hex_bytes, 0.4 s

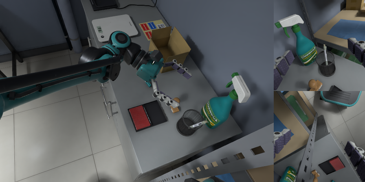R 113 475 -24, 0 100 0, -91 0 41, 116. L 187 458 287, 85 30 -44, -46 0 -89, 116. Camera 697, 6 85 52, 100 -7 0

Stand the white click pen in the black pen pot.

done
